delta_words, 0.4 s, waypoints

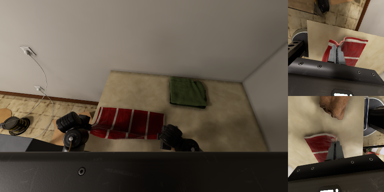R 112 713 154, 0 99 16, -14 16 -98, 4. L -332 713 213, -1 99 16, 14 -16 98, 4. Base. Head 0 58. Camera 1625, 0 85 53, 100 0 0

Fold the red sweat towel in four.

R right 3 up 2 away 33 tipaway 0 close 4 L right 2 up 1 away 33 tipaway 0 close 4 B500500499 E500500
